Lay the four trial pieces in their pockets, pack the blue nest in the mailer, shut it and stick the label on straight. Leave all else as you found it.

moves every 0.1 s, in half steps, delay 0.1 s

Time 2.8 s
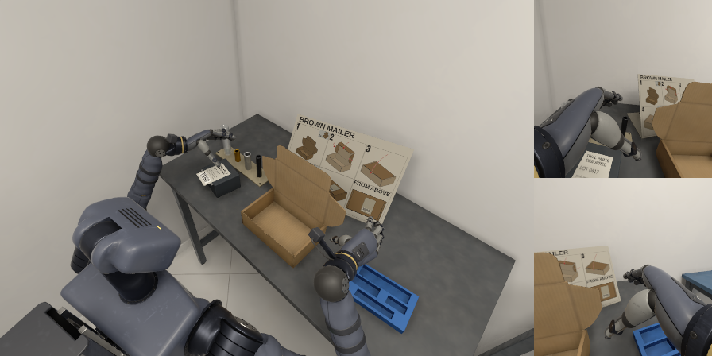C546 R556666362507564576589461525096t515488623i521606624m504606625r487607622l472604602e550709273 L459663445581557486459538417096t515512623i521394624m504394625r487393622l472396602e368713418

hold
R500496500 L500496500
R500486500e500486500 L500486500e500486500
R500472500e497474500 L500474500e499472498
R499460498e497462500 L499460498e499460498
R499452498e503452500 L499450498e501454502
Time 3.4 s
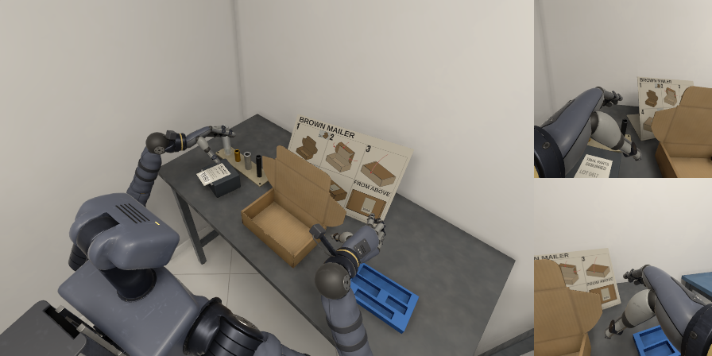C546 R556662362507564576589461525096t515488623i521606624m504606625r487607622l472604602e550706273 L459659445581557486459538417096t515512623i521394624m504394625r487393622l472396602e368710418

R500446500e507444500 L500446500e504448505
R500448500e506446501 L500450500e502450503
R500454500e501454502 L500454500e501456502
R500458500e500460500 L500458500e500458500
R500460500e499460498 L500460500e500460500
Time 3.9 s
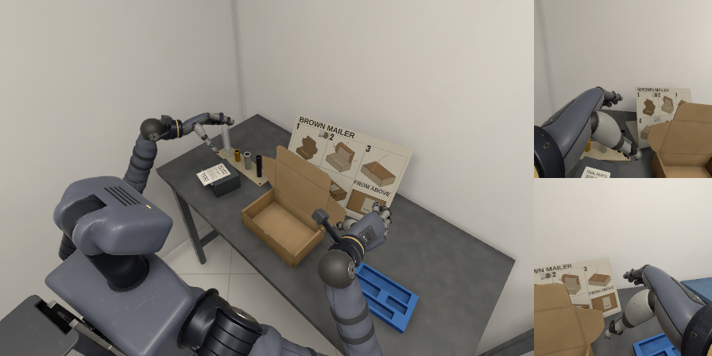C546 R556648362507564576589461525096t515488623i521606624m504606625r487607622l472604602e551692273 L459645445581557486459538417096t515512623i521394624m504394625r487393622l472396602e369697418

R500460500e499460498 L500460500e499460498
R500458500e500460500 L500458500e499458498
R500458500e500460500 L499458498e500458500
R500458500e500460500 L499458498e500458500
R500458500e500458500 L500458500e500458500
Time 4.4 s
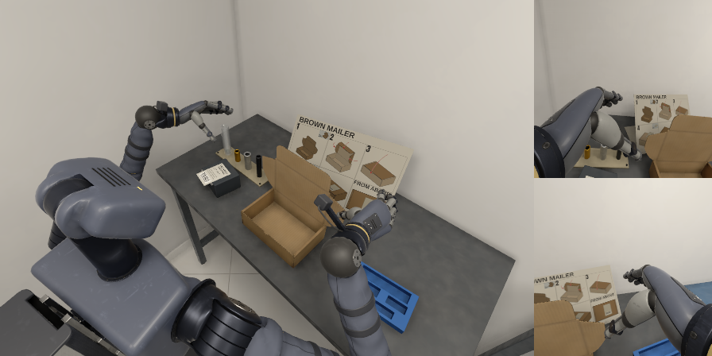C546 R556637362507564576589461525096t515488623i521606624m504606625r487607622l472604602e551681273 L459634445581557486459538417096t515512623i521394624m504394625r487393622l472396602e369686418

R500464500e497464500 L500462500e499462498
R500474500e492476499 L498474501e495470494
L498488501
hold
hold
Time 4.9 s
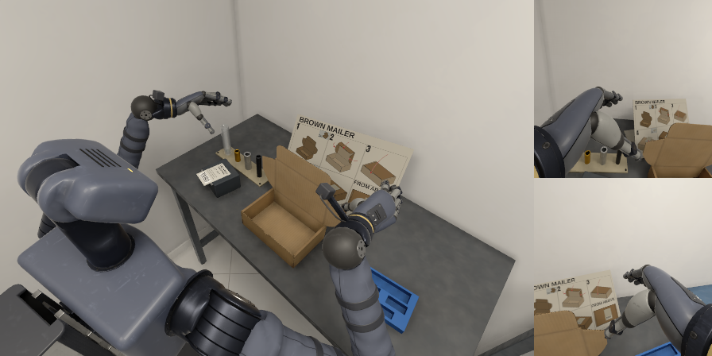C546 R556630362507564576589461525096t515488623i521606624m504606625r487607622l472604602e550673273 L459627445581557486459538417096t515512623i521394624m504394625r487393622l472396602e368677417

R500496500
hold
hold
B498500492
B493500476
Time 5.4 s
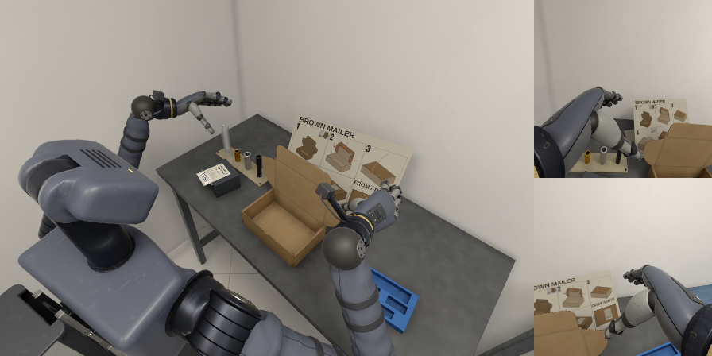C546 R556630362507564576589461525096t515488623i521606624m504606625r487607622l472604602e550673273 L459627445581557486459538417096t515512623i521394624m504394625r487393622l472396602e368678418

R502500496 L503498498 B487500458
L504496492 B484501445
R499498490 B483501440
B484501445
B487501458
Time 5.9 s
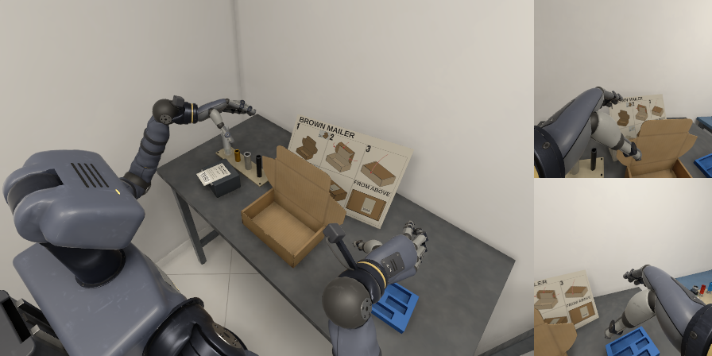C546 R560630330520564574592461509096t515488623i521606624m504606625r487607622l472604602e539673247 L479627429577557472445538426096t515512623i521394624m504394625r487393622l472396602e383678419

B492500475
R499500507
L498502506
hold
hold
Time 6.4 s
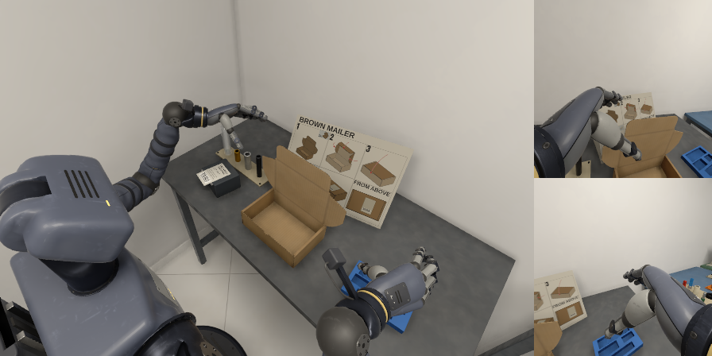C546 R559630320525564573592461503096t515488623i521606624m504606625r487607622l472604602e532673235 L485627424575557467440538429096t515512623i521394624m504394625r487393622l472396602e391678419

hold
L500498497
hold
hold
hold
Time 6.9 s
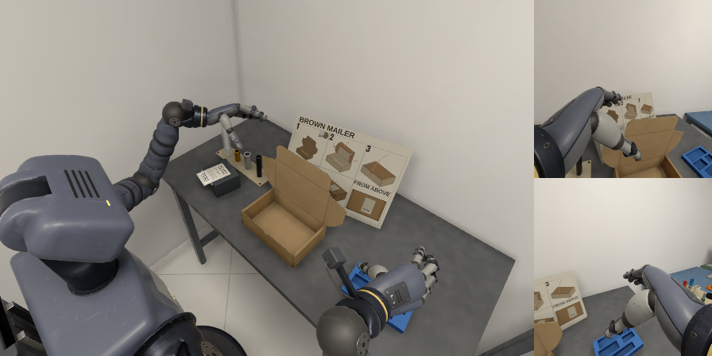C546 R559630320525564573592461503096t515488623i521606624m504606625r487607622l472604602e532673235 L485627424575557467440538429096t515512623i521394624m504394625r487393622l472396602e390678419

R497500503502500501500
R495500509505498504500
R492500516508494506500e500502503
R490500522512492510500e500500503
R484498529516492513500e503500505
R479496535517490517500e505500509
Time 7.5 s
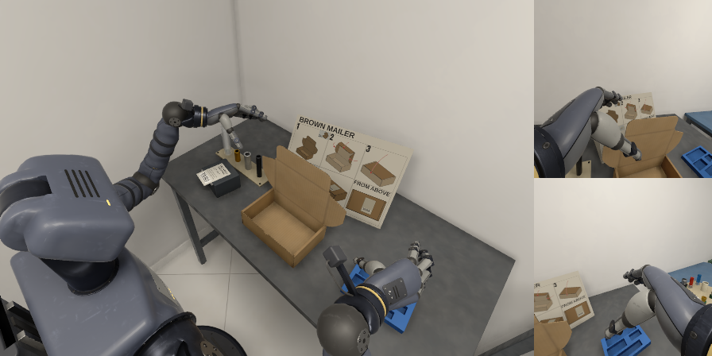C546 R558630323520562576593464504096t515488623i521606624m504606625r487607622l472604602e533673235 L485627424575557467440538429096t515512623i521394624m504394625r487393622l472396602e390678419

R476498539521488522500e506500512
R472498544524486525500e504504514
R465496549527486530500e504504514
R461494551529484534500e504500514
R456494554530482540500e506502518
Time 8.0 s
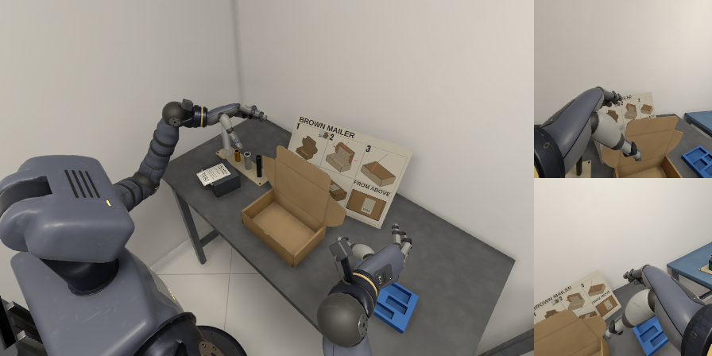C546 R550629335498545589598485510096t515488623i521606624m504606625r487607622l472604602e534674239 L485627424575557467440538429096t515512623i521394624m504394625r487393622l472396602e390677419

R452492556530480545500e509502520
R447492555528478551500e509500520
R444492553526476557500e508500522
R440490552526476563500e508500522
R438490550524476569500e508500522
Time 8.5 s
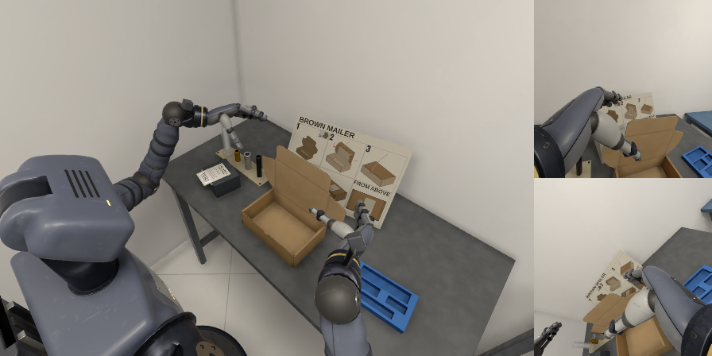C546 R537626349471516594595518526096t515488623i521606624m504606625r487607622l472604602e537674244 L485627424575557467440538429096t515512623i521394624m504394625r487393622l472396602e390677419

R437492549520476573500e508498525
R437492546517474578500e510496526
R435492542512472584500e510494526
R437494539506472588500e510492526
R438496538501472591500e510490526
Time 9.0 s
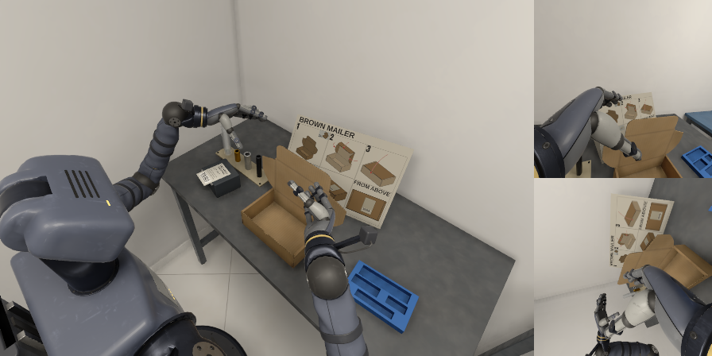C546 R517621364455466583549568555096t515488623i521606624m504606625r487607622l472604602e539673252 L485627424575557467440538429096t515512623i521394624m504394625r487393622l472396602e390678419

R440500536494470593500e510490529
R441504535489470596500e511490527
R445508533483470597500e510488529
R446512531477470598500e510486529
R448514530473470597500e511484527
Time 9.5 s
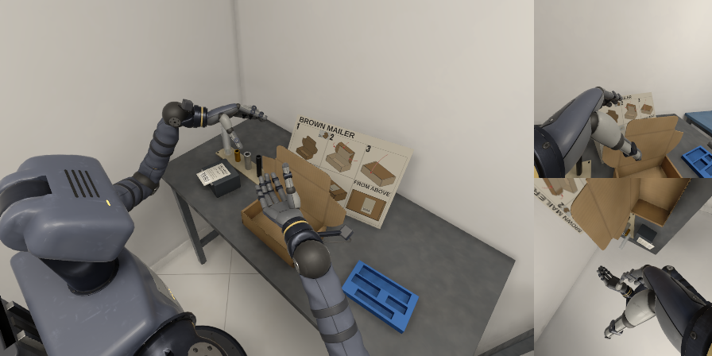C546 R502621373479439576464578552096t515488623i521606624m504606625r487607622l472604602e542671260 L485627424575557467440538429096t515512623i521394624m504394625r487393622l472396602e390678419

R449520528469468596500e510482529
R452524528464468595500e509482530
R453526526460470594500e509482530
R454530525457472591500e509482530
R458532523455474587500e507482529
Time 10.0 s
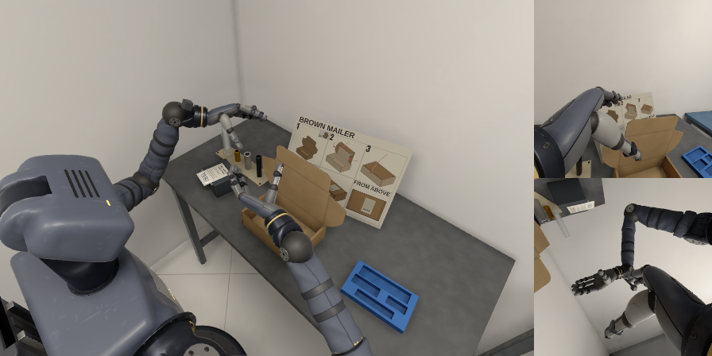C546 R491626381503454589407531519096t515488623i521606624m504606625r487607622l472604602e544666267 L485627424575557467440538429096t515512623i521394624m504394625r487393622l472396602e390678419

R461534520455474587500e506482528
R465534518455476584500e507482523
R471536517454478581500e507478523
R475536515456482580500e507476523
R481536513457484576500e504476524
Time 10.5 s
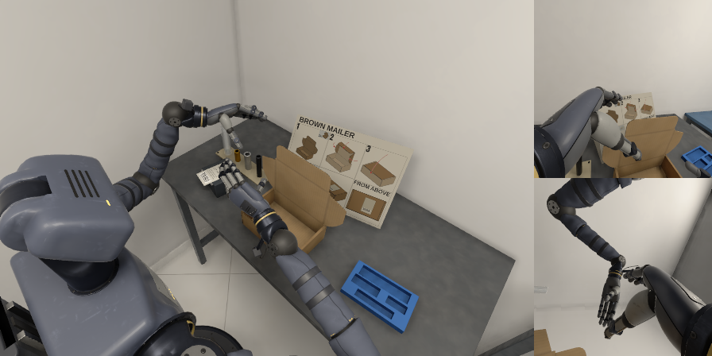C546 R480638388499503600415447500096t515488623i521606624m504606625r487607622l472604602e546661275 L485627424575557467440538429096t515512623i521394624m504394625r487393622l472396602e390677419

R489536514459488572500e505478519
R493536512462490569500e503480518
R496536512463492565500e503480518
R501536511466494560500e504480514
R505534509470498556500e503478515
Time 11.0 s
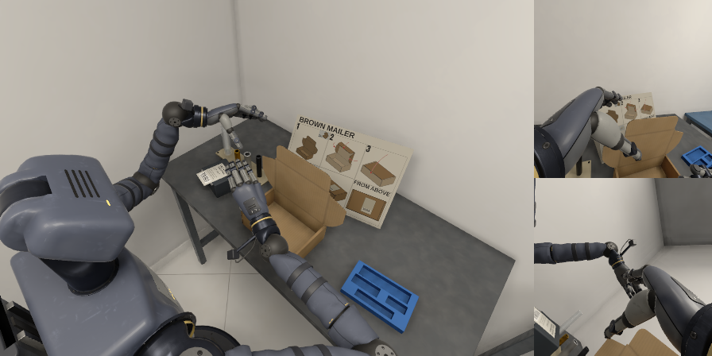C546 R476649391475531592466408522096t515488623i521606624m504606625r487607622l472604602e547656280 L485627424575557467440538429096t515512623i521394624m504394625r487393622l472396602e390678419

R509532508473500553500e503480513
R512530507475500549500e503480513
R515528507479502545500e503478513
R516526505480504540500e501480511
R516522505484504536500e501486508
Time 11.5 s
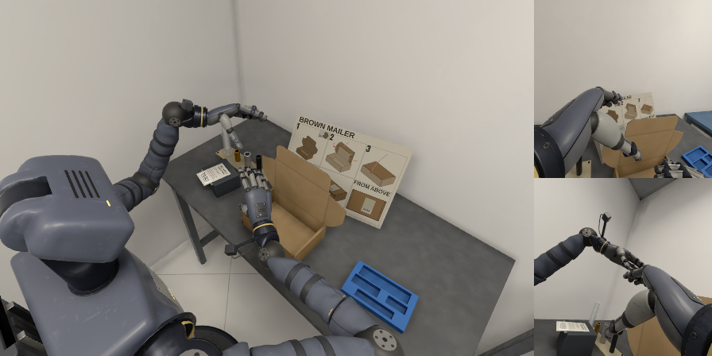C546 R478657393458535584508410542096t515488623i521606624m504606625r487607622l472604602e548650284 L485627424575557467440538429096t515512623i521394624m504394625r487393622l472396602e390678419

R515520504486504530500e501486508
R514518501489504527500e501490506
R514516501490504522500e499494504
R512512502493504518500e501490506
R509508502496504512500e501492506
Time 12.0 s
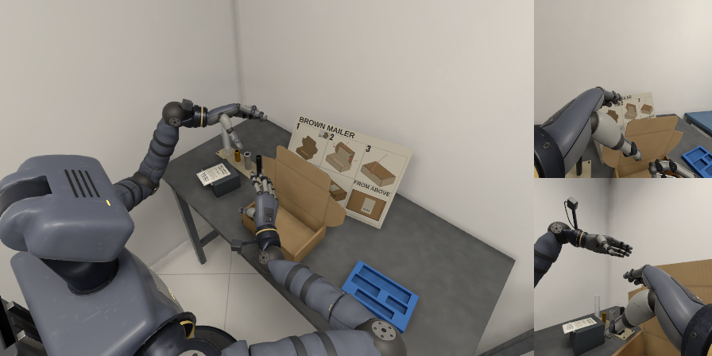C546 R482663394451532581537424553096t515488623i521606624m504606625r487607622l472604602e548647286 L485627424575557467440538429096t515512623i521394624m504394625r487393622l472396602e390678419

R507506501497502507500e499494504
R503504500
R500500500499500502500
R500500500
hold
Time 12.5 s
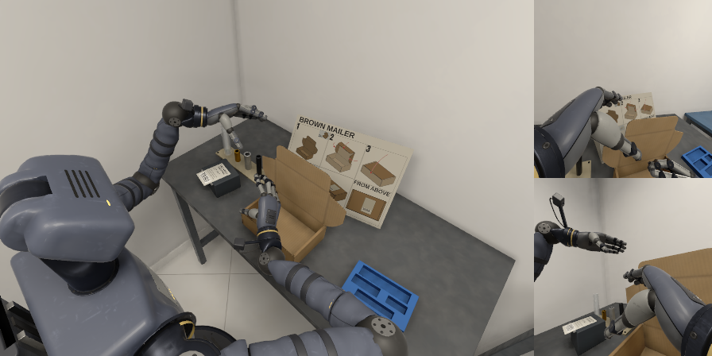C546 R484665394450531581544428555096t515488623i521606624m504606625r487607622l472604602e548646286 L485627424575557467440538429096t515512623i521394624m504394625r487393622l472396602e390678419

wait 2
Lr500504501
Li501500500m501500500r500524499l501512505
Li502500500m502500500r501557481l504543504
Li502500500r502558455l507562480
Lr503535451l505548456
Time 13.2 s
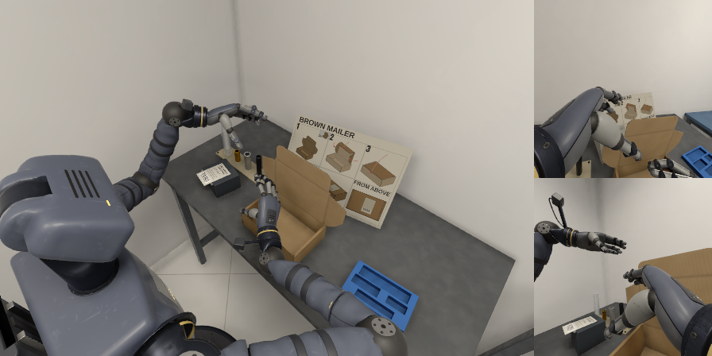C546 R484665394450531581544428555096t515488623i521606624m504606625r487607622l472604602e548646286 L485627424575557467440538429096t515512623i522395624m505394625r487425619l473415609e390678419

Lr501510470l502519458
Lr501501491l500500478
Lr500500495l501500494
Lr500499495l501500497
Rr500497501
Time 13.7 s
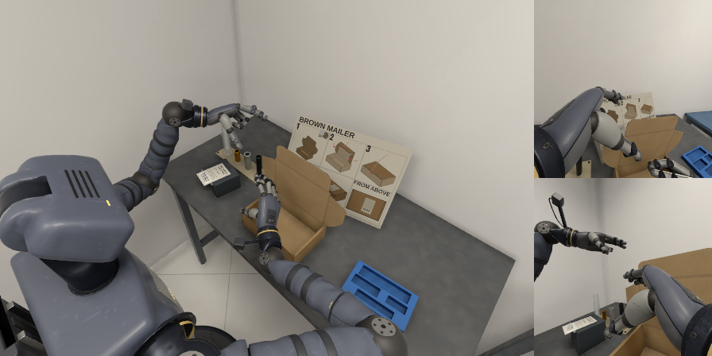C546 R484665394450531581544428555096t515488623i521606624m504606625r487607622l472604602e548646286 L485627424575557467440538429096t515512623i523394624m506394625r490461571l478461562e390678419

Ri501500500m501500500r500476499l501488505
Ri502500500m502500500r501442481l505457504
Ri502500500r502442455l507438480
Rr503465451l505452456
Rl502481460
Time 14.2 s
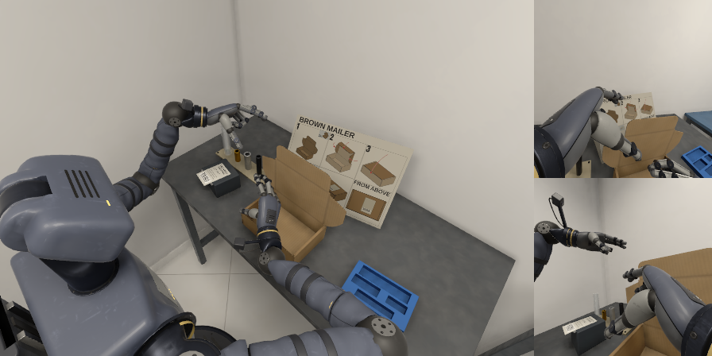C546 R484665394450531581544428555096t515488623i523605624m506606625r489549600l476558604e548646286 L485627424575557467440538429096t515512623i523394624m506394625r490460566l479461560e390678419

Rl501499477
Rl501500495
R504500498499500504500t500505501i500491501m500494500r500501496l500501496 L499504504503502503500t500495501i500509501m500506500
R514500496495500516500t500512501i500485501m500488500l500501498e501518480 L502520517514508509500t500488501i500515501m500512500
R523500493491500526500t500512501i501487500m500488500e501534464 L504534527524514515500t500488501i501513500m500512500
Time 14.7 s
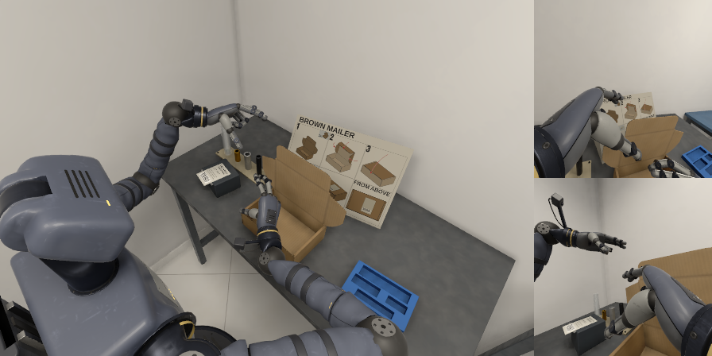C546 R484665394450531581544429555096t515488623i523605624m506606625r490539570l479538562e548646286 L485627424575557467440538429096t515512623i523395624m506394625r490460566l479461560e390677419

R526500493490500531500t500513500i501489500m500488500e499536463 L504538529530516517500t500487500i501511500m500512500
R528498491489500532500t500512500i500488500m500488500e496544458 L503538531530516517500t500488500i500512500m500512500
R526498490491498534500t500512500i500488500m500488500e491554454 L503538531529516518500t500488500i500512500m500512500
R526500490492498532500t500511500i500495500m500488500e488552457 L503540531529518518500t500488500i500505500m500512500
R528500491490500531500t500504500i500496500m500495500e487546461 L503540531527518517500t500496500i500505500m500505500
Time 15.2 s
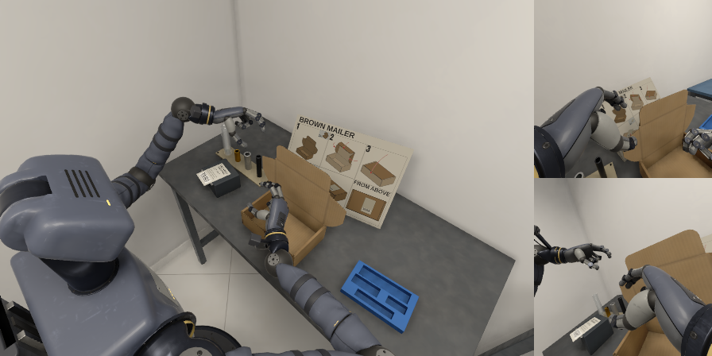C546 R490664392441522578561449561057t515510624i524580625m506584625r490540566l479539560e547657275 L486638432560576474425543450057t515490624i524420625m506416625r490460566l479461560e387674421

R528500491489500532500t500503500i500498500m501496500e488538464 L503538531527516517500t500497500i500503500m501505500
R525498492489500532500t500499500i500499500m500499500e488530470 L504538529530516517500t500497500
R526498493490500531500t500505499i500497499m500496499r500500498l500500499e490522474 L504540529530516517500i500501500
R526500493490500531500t499500500i500499500m500499500r500500499l500500499e493516477 L503540528529516518500t499500500
R526502493491500534500t500504500i500498500m500498500e495514478 L503542528529516518500t500499500
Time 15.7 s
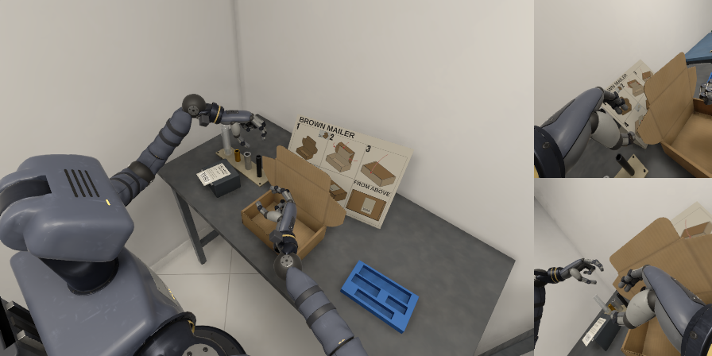C546 R497664390436511576573476564045t515516624i524576625m506576625r490540566l479539560e544666266 L486650441544589488412540475043t515483624i524425625m507425625r490460566l479461560e388670423

R525500492491498534500t500500501i500501500m500501500r500500501l500500501e495510478 L504540529529516516500
R522498492491498526500i500501500m500501500e495504483 L504540529527516517500
R511500496496500515500t500499500 L503540528529516518500
R504500498 L503542528530516517500
L504542529530516517500
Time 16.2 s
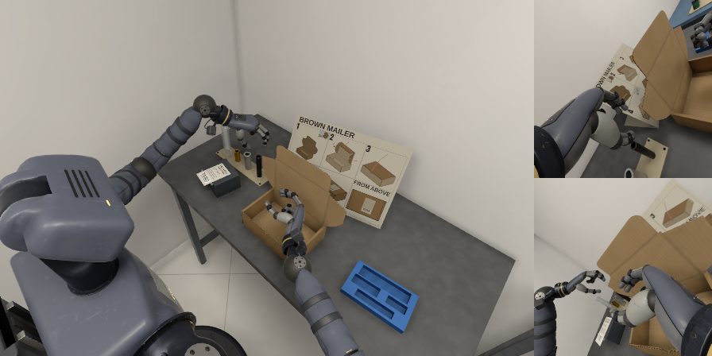C546 R503663388434500575575499566044t515517625i524576625m506576625r490540566l479539560e543669262 L487661450528596508404528499042t515482624i524425625m507425625r490460566l479461560e390667424

L504542529527516517500
L503542528527516517500
L501542527530518517500
L503542528530518517500
L503538525526514516500
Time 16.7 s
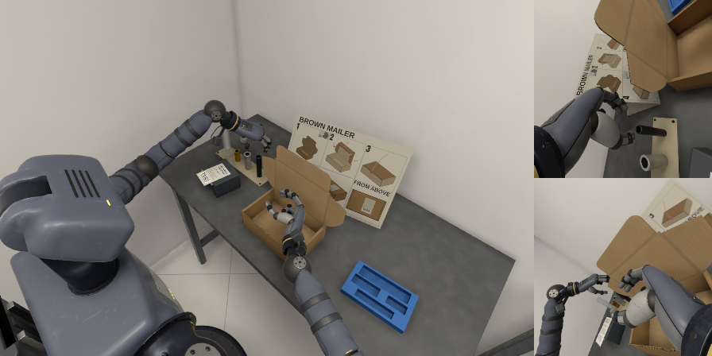C546 R503663388434500575575499566044t515517624i524576625m506576625r490540566l478539560e543669261 L487672458517595528402512518042t515482624i524425625m507425625r490460566l479461560e392666425

L501520514
hold
L498498499500500500500
hold
hold
